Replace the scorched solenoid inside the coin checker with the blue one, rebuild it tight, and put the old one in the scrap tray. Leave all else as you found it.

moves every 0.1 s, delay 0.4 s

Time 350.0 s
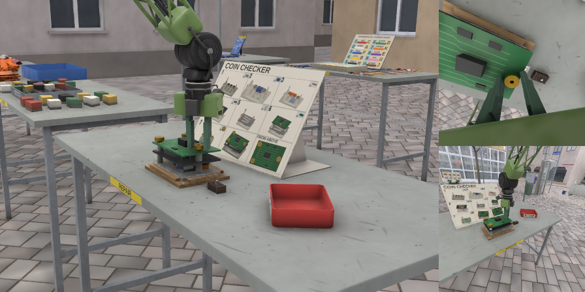C513 R487578561500600500598500478032e415436517

R500500500500459500500
R500500500500459500500
R500500500500459500500
R500500500500459500500
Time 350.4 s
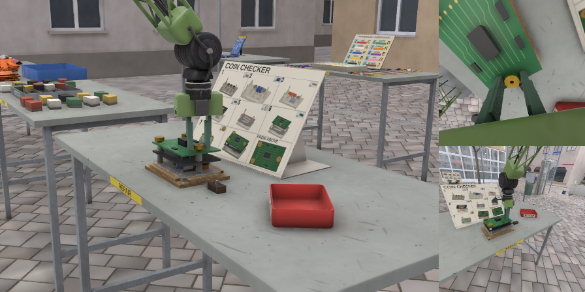C513 R487578561500600500592500538032e415436517

R500500500500459500500
R500500500500459500500
R500500500500459500500
R500500500500459500500
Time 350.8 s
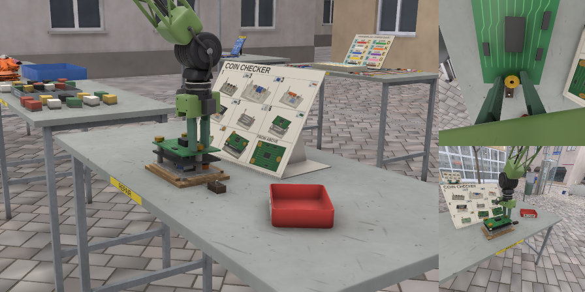C513 R487578561500600500554500584032e415436516

R500500500499459500500
R500500500499458500500
R500500500500458500500
R500500500500459500500
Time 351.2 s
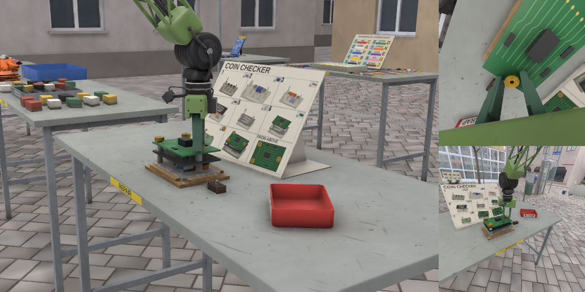C513 R487578561500600500497500600032e415436516

R500500500500459500500
R500500500500459500500
R500500499500459500500
R500500500500459500500
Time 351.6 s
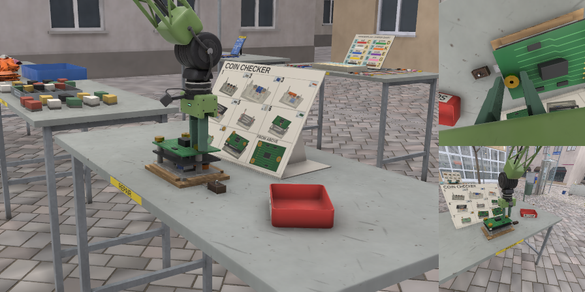C513 R487578561500600500440500580032e415436517

R500500500500459500500
R500500500500459500500
R500500500500459500500
R500500500500459500500
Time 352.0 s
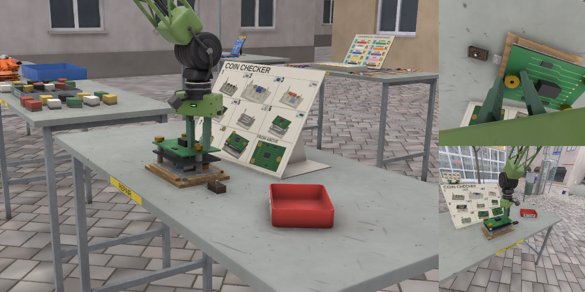C513 R487578561500600500405500531032e415436516

R500500500500459500500
R500500500500459500500
R500500500500458500500
R500500500500458500500
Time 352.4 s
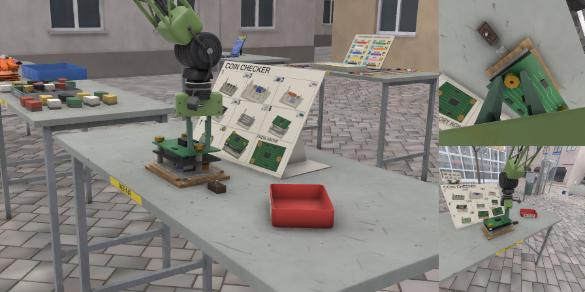C513 R487578561500600500404500472032e415436516

R500500500500459500500
R500500500500459500500
R500500500500459500500
R500500500500459500500
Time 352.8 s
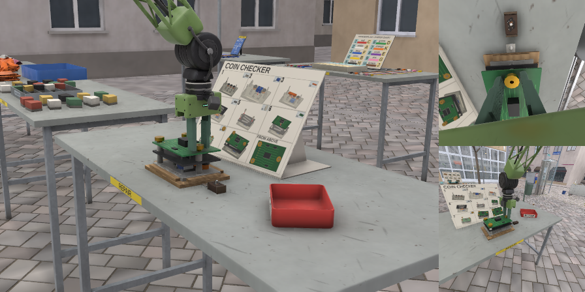C513 R487578561500600500438500422032e415436516

R500500500500459500500
R500500500500462500500
R500500500500476500500
R500500500500491500500
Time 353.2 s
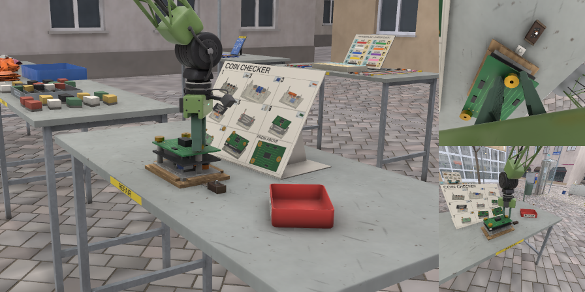C513 R487578561500600500494500400032e415436516

hold
hold
R500500500500517500481
R500500500500534500500
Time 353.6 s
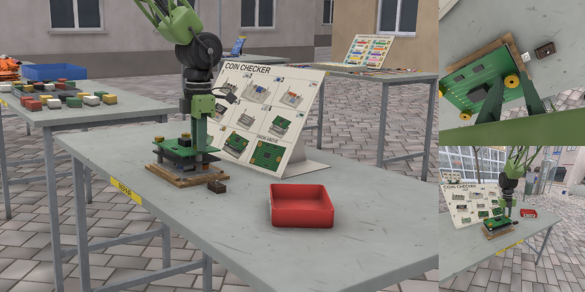C513 R487578561500600500537500407032e415436517

R500500500500541500500
R500500500500541500500
R500500500500541500500
R500500500500541500500
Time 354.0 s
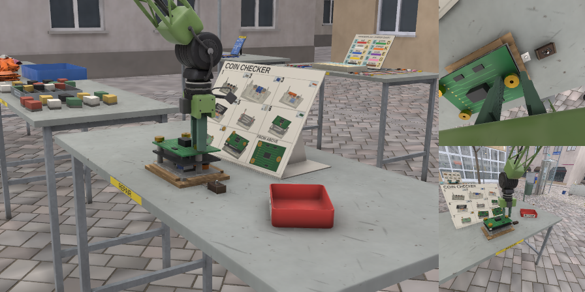C513 R487578561500600500521500402025e415436516

R500500500500541500500
R500500500500542500500
R500500500500542500500
R500500500500541500500
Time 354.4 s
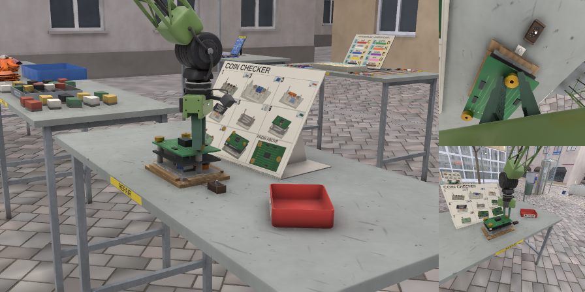C513 R487578561500600500462500407023e415436516

R500500500500541500500
R500500500500541500500
R500500500500541500500
R500500500500541500500
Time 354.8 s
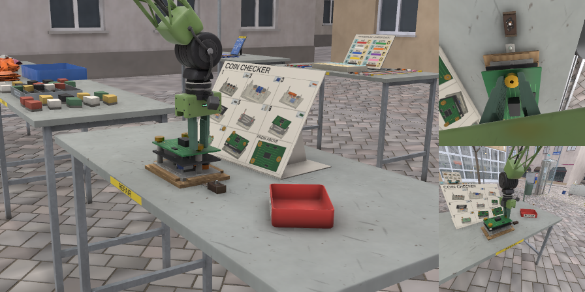C513 R487578561500600500416500446023e415436516

R500500500500541500500
R500500500500541500500
R500500500500542500500
R500500500500542500500
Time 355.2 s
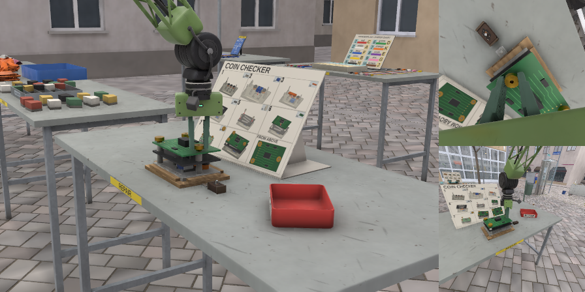C513 R487578561500600500400500503023e415436516

R500500500500541500500
R500500500500541500500
R500500500500541500500
R500500500500541500500
